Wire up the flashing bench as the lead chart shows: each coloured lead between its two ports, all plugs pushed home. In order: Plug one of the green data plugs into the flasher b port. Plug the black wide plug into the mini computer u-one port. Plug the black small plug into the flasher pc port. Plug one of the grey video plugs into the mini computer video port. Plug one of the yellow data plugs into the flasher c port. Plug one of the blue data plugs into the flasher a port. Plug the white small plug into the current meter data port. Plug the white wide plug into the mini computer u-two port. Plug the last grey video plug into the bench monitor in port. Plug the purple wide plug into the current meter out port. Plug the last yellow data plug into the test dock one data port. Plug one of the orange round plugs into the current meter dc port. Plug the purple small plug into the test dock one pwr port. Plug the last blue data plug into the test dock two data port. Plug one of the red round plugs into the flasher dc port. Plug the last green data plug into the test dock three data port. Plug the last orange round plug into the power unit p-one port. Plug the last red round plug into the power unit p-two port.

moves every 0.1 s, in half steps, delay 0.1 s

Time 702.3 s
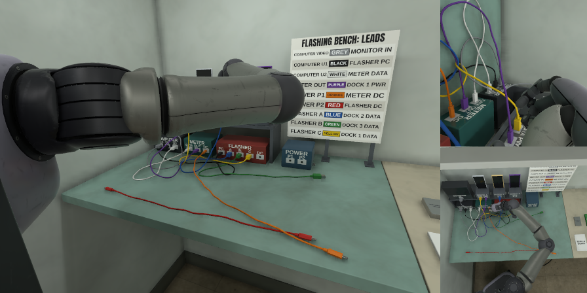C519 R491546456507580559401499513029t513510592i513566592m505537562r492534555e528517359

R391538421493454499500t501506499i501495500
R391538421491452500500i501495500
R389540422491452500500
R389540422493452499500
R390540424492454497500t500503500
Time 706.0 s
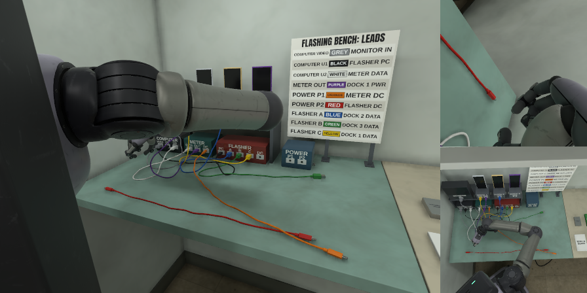C519 R437568427467588536426500432012t514522591i514557592m505536562r492534555e524528383

R414532461495458496500e433536558
R414534461497458495500e428536556
R420536463497460495500e428534549
R437540470498470496500e440528536
R456542480498480496500e457524522
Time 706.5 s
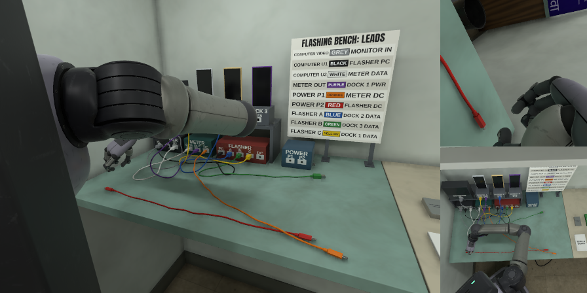C519 R421574419462589523448500415012t514522591i514557592m505536562r492534555e511534394

R476532488
hold
R496506497
hold
hold
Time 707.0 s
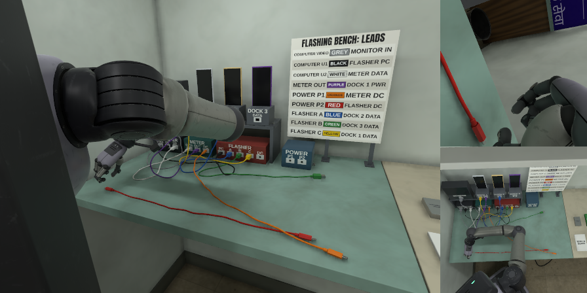C519 R415580417461590519456500410012t514522591i514557592m505536562r492534555e505538397

hold
R493514504t500501500i500499500
R489530510500502500500
R489548513t500503499i500497499m500500499
R490556512t500501500i500499500m501500500
R492552506500502500500
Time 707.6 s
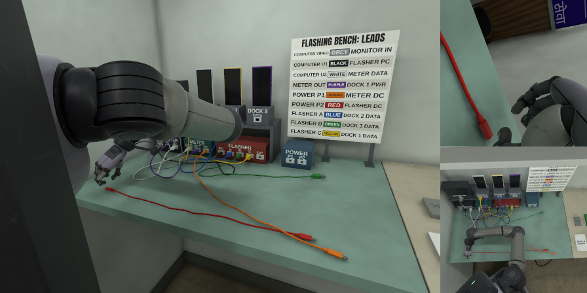C519 R414584418461590519455500411011t514523590i514556592m505536562r492534555e504539397

R495542503m500500501
hold
R499512498
R499504498
hold
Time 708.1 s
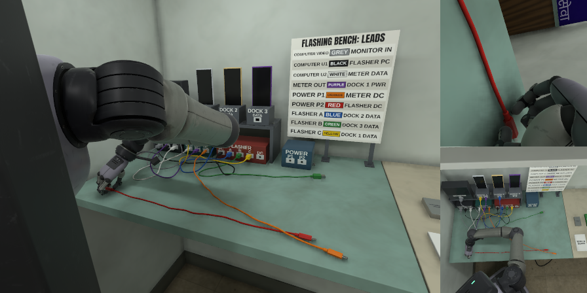C519 R414592419461590519454500411010t514524591i514555592m505536563r492534555e502541397

Ri500501500
hold
Rt500505500i500495500
Ri500495500
hold
Ri500495500
hold
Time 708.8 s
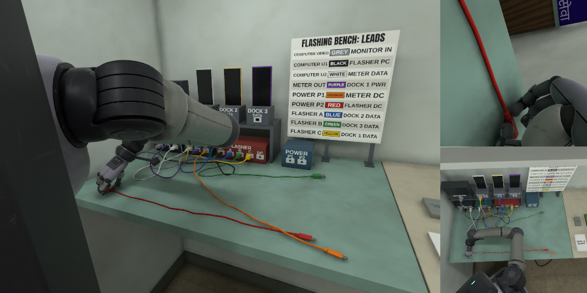C519 R414592419461590520454500411004t514528590i515552591m505536563r492534555e502541397

Rt500497500i500496500
Ri500499500
Rt501501499i501497499m500500499
Rt501506497i501495497m500500497r500500498
Rt501509496i501493496
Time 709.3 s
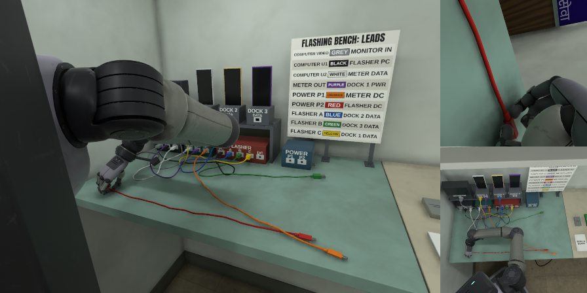C519 R414592419461590520454500411004t514526590i515549591m505536562r492534555e502541397

R497496499t501506498i501495498m500500497r500500497
R497492499t501504499m500500497
R497484499t500502500i500497500r500500498e502498499
R499478498m500500497r500500498e504498498
R499474498t500502499r500500498
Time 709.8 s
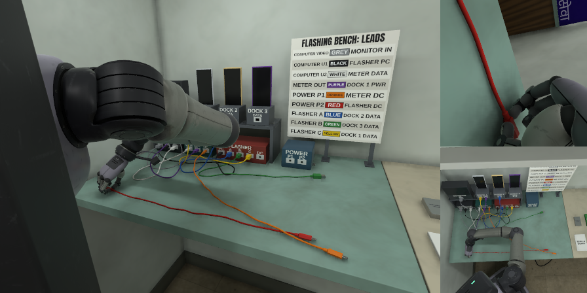C519 R414591419461590520454500411001t515528590i516547591m505536558r492534552e502541397

R499472498t500504498i501496498m500500498r500500498
R497472499
R497476499
R497482499m500501499r500501499
hold
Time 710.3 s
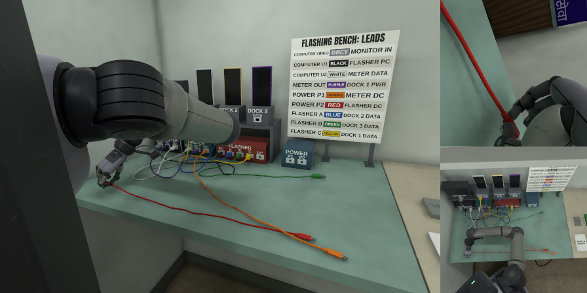C519 R414586419461590520454500411001t514528590i516547592m505536555r492534550e503540398

hold
hold
hold
R505498504500510500500t501506498i501494497
R513494511498520501500t501507497i501493496m500500499r500501499
R523492517497532504500t501508497i501492496
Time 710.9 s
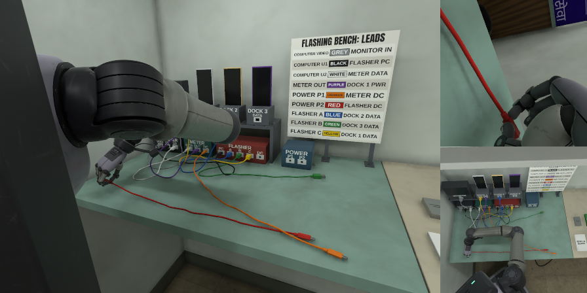C519 R414585419462590520454500411001t514528590i516547592m505537555r492535549e503539398

R527488522496540505500
R531488524496546505500m500500499r500500499e543494471
R533486528494550505500e544494468
R534486530494550505500
R534486530495550507500
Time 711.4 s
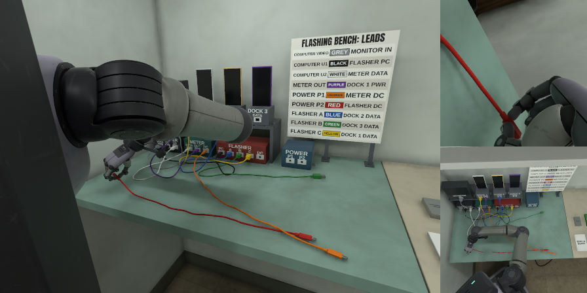C519 R419583424466590527432496427001t514529590i515546592m505537553r492536547e511538393

R534488530497550506500
R533488528497550506500
R533486528497550506500
R533486528497550506500
R534486530497550508500e529488469
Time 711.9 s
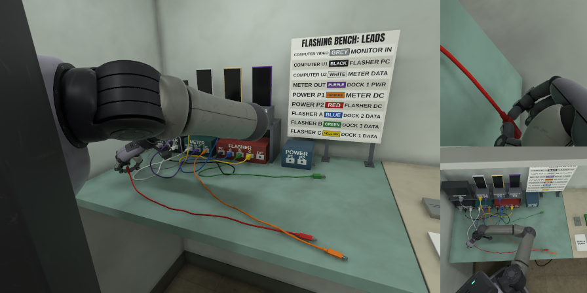C519 R427581431473590535411490455001t514529590i515546592m505537553r492536547e519534387

R534486530499550507500
R533486528499550507500
R533486528499550507500
R533486528500550509500
R539482527500550509500
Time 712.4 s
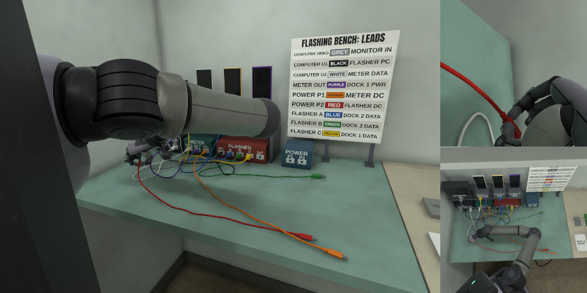C519 R434578437482589542402485488001t514529590i515546592m505537553r492536547e524531382

R556466516502548508500
R576450503501544506500
R593434483500534504500
R605428468502524504500
R615436456501518502500
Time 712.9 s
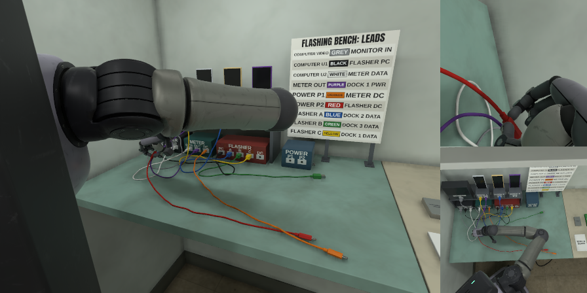C519 R446571440491588546404480519001t514529590i515546592m505537553r492536547e531525373

R620450449501514502500t501509496i502491493
R625468446499512503500t501510495i502489492
R629482444499512503500t502512494i503488491e509424371
R631494445501512502500t502513494i502487491
R632502447501512502500t502515492i502486489
